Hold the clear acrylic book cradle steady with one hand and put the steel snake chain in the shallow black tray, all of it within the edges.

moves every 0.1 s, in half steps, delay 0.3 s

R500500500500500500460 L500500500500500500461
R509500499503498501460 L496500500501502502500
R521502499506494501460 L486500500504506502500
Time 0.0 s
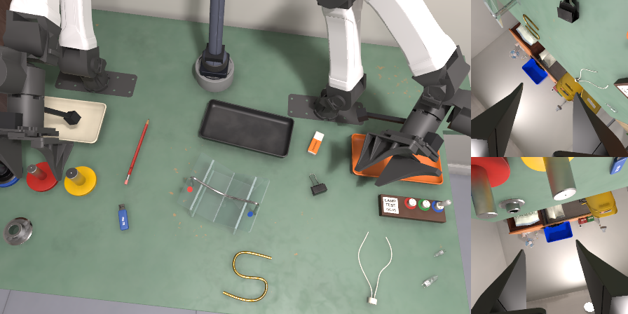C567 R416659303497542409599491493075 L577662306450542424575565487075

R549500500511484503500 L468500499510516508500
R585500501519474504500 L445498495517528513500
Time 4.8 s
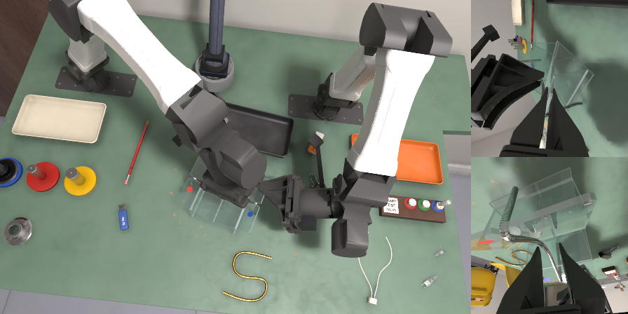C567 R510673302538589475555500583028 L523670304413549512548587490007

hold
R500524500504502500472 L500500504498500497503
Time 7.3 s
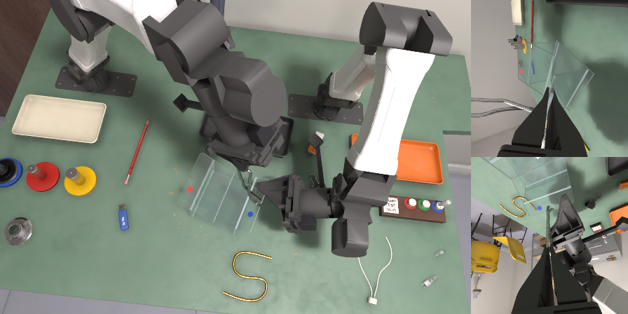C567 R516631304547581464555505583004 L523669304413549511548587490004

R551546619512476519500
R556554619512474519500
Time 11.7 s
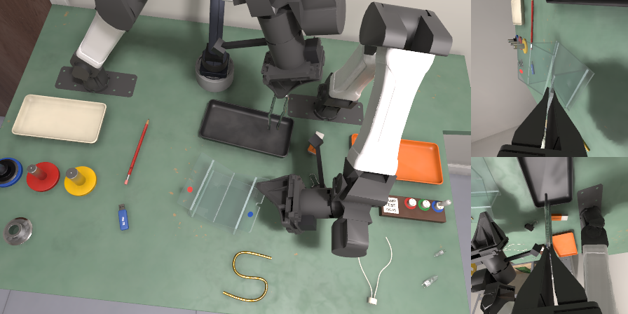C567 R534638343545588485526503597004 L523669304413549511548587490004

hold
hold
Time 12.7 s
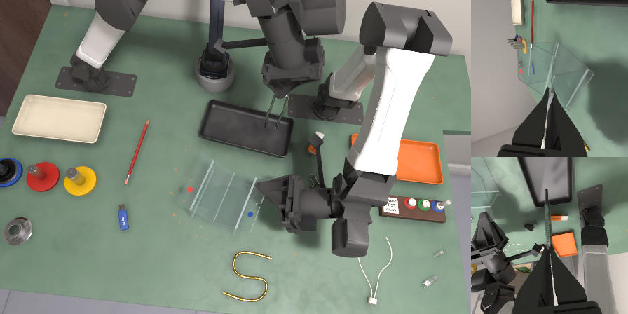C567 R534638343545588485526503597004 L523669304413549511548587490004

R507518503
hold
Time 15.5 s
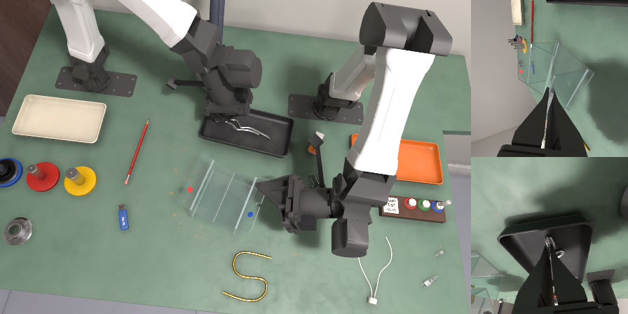C567 R507683352539591487526502596004 L523669304413549511548587490004

hold
R501504497500498500536
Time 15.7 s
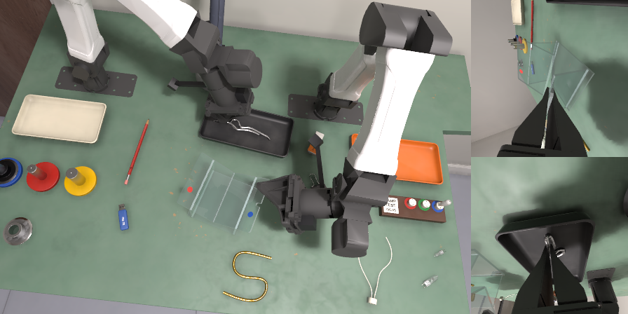C567 R508683351540591487526502596004 L523669304413549511548587490004

hold
hold
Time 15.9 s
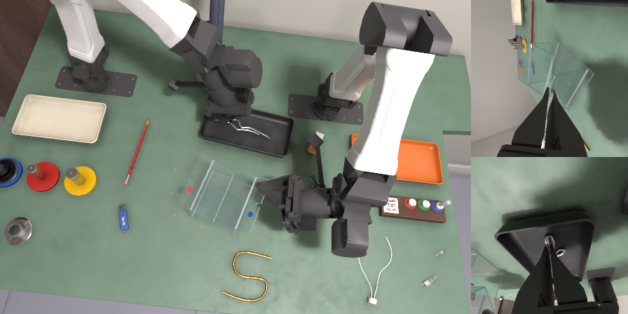C567 R508683351540591487526503596004 L523669304413549511548587490004

hold
R499500498
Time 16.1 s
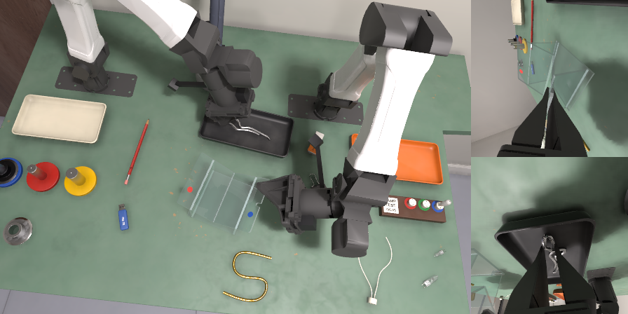C567 R508683351540591487526503597038 L523669304413549511548587490004

R494488499
R490470499500500500500
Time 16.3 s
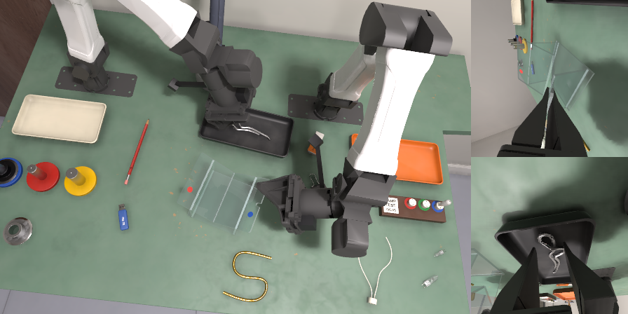C567 R508683351540591487526503597040 L523669304413549511548587490004

R484440501
R473408503
R459376502
R443358500
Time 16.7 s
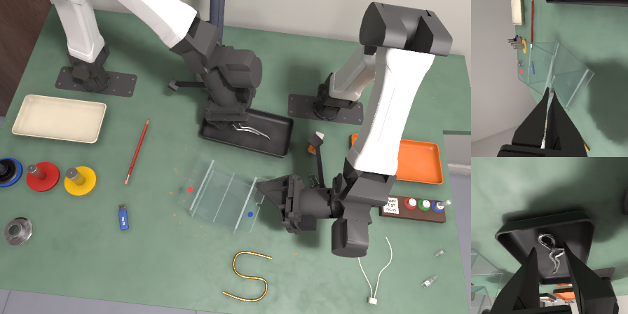C567 R507683352539591487526503597040 L523669304413549511548587490004

R420360501
R403380504
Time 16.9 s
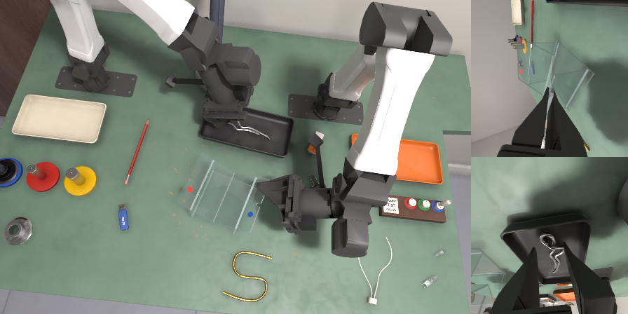C567 R506678352539591487526503597040 L523669304413549511548587490004

R404408509
R419434511
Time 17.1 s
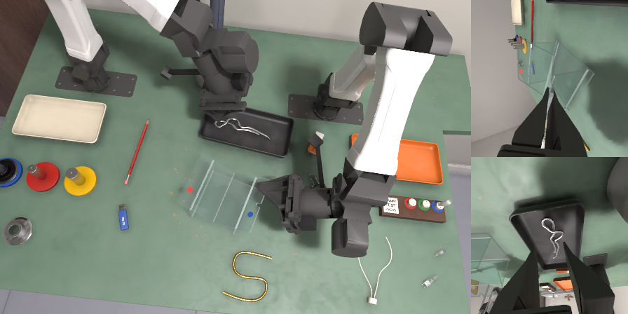C567 R504667351543589485527503596040 L523669304413549511548587490004

R441458511
hold
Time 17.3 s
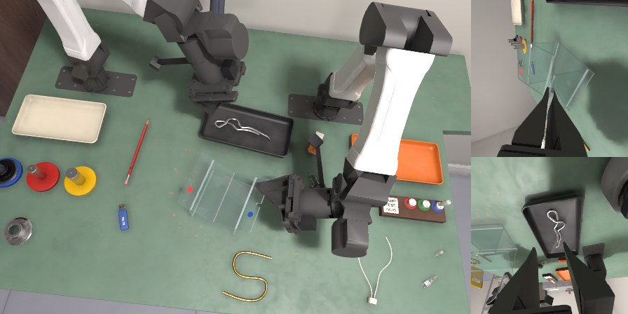C567 R498660351543589484528503596040 L523669304413549511548587490004

hold
hold
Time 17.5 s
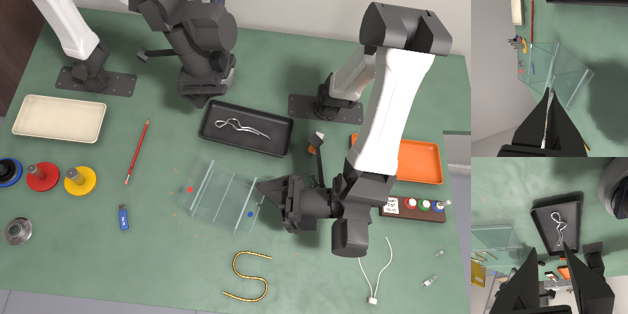C567 R493657351541590485527503596040 L523669304413549511548587490004

L499504498502500499540
L499504498502500499540
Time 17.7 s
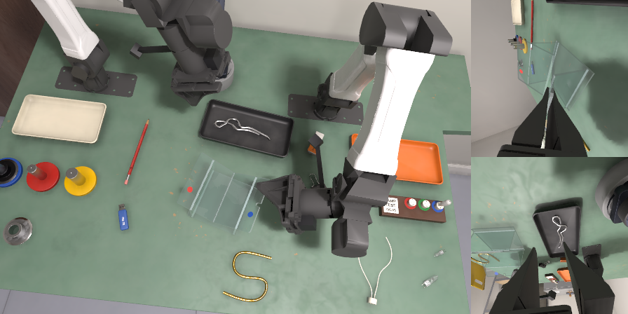C567 R491657352539591486527503596040 L523669304413549511548587490004

R500482500500498496500 L499504498502500499525
hold
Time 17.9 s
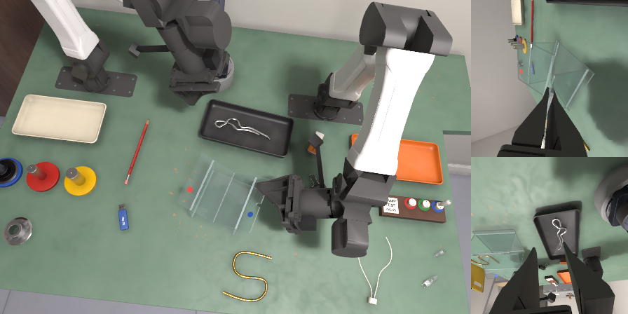C567 R491657352538591487527503596040 L523669304413549511548587490020

L502504499
L508500497
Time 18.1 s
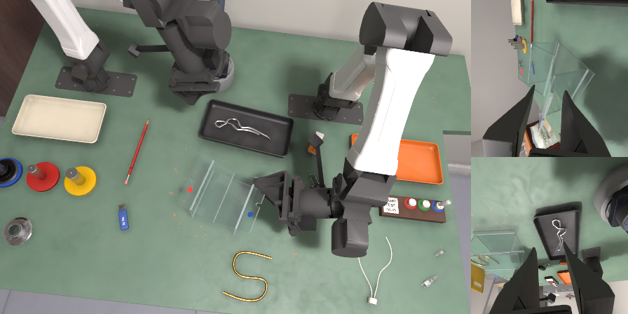C567 R491657352538591487526503596040 L523669304413549511548587490045

L518494498
L533482496
L551468491500496500500
L569454485500488500500
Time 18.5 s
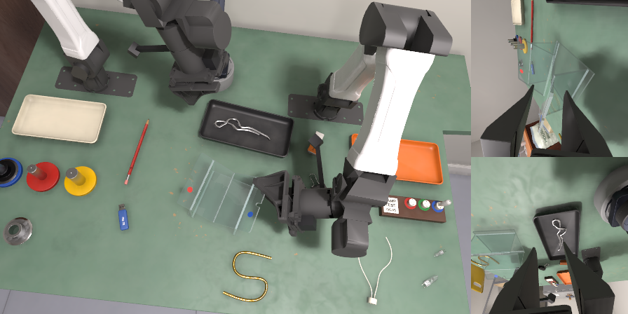C567 R491657352538591487526503596040 L523669304413549511548587490045

L579444486500482500500
L583434490501474502500
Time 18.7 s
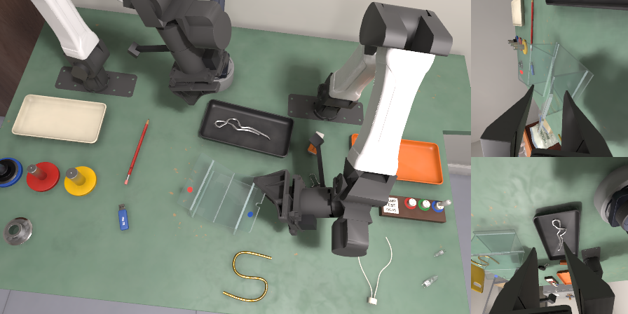C567 R491657352538591487526503596040 L524669304413549511548587491045

L579428495500472500500
L568428495496474500500
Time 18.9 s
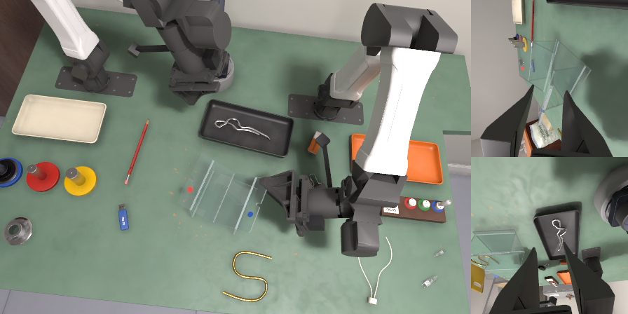C567 R491657352538591487526503596040 L529666302413549508548587492045

L550436497496480500500
hold
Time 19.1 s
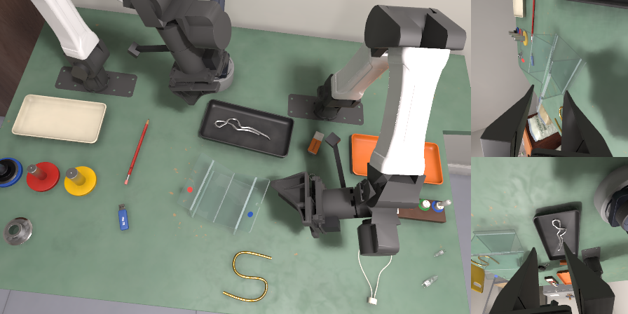C567 R491657352538591487526503596040 L534664301413549504549587497045

hold
hold
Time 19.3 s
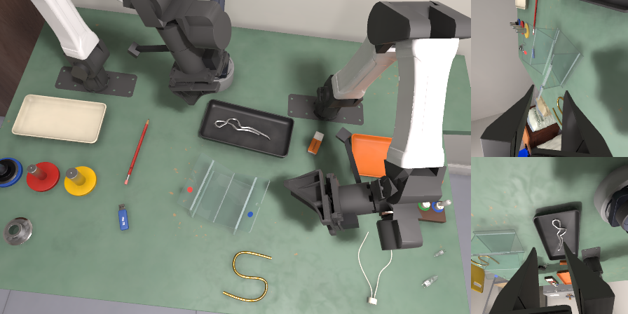C567 R491657352538591487526503596040 L539660300413549497549587500045

L503484498496498500500
hold
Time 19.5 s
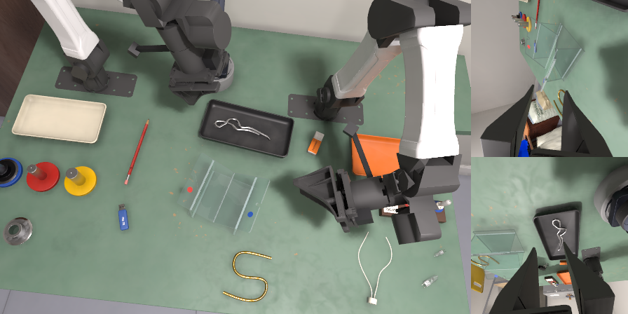C567 R491657352538591487526503596040 L542657301413549494549587501045

hold
hold
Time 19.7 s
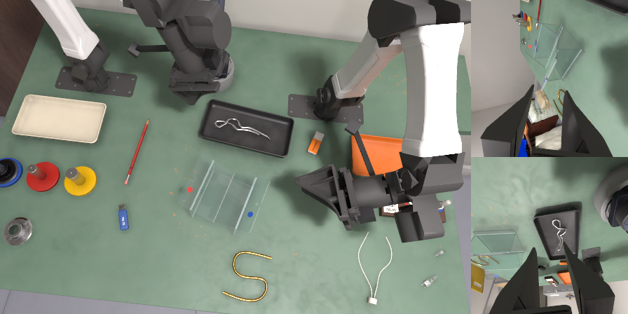C567 R491657352538591487526503596040 L542657301413549495549587503045

hold
hold
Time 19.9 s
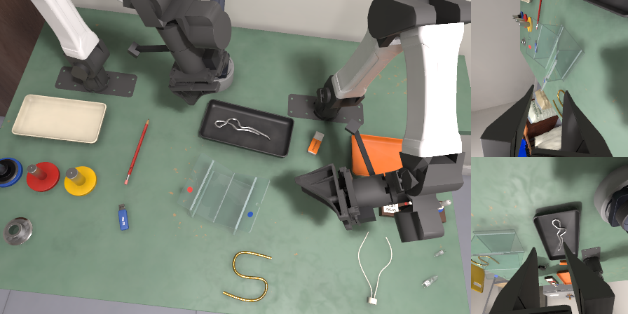C567 R491657352538591487526503596040 L542657301413549495549587503045

hold
hold
